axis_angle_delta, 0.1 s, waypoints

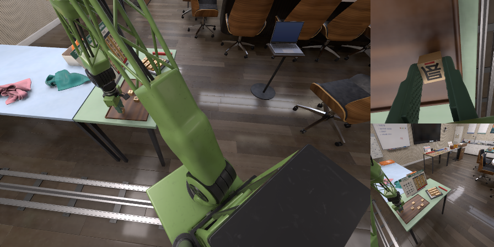R 643 148 37, 0 0 -100, -82 58 0, 27. Base. Camera -2 154 669, 47 -33 -82, -57 -82 0

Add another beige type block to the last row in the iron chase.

position: 3.3 -4.8 2.9; rotation: 0.00 0.00 -1.00 18.2; gripper: 2.1
base: 0.0 0.0 0.0
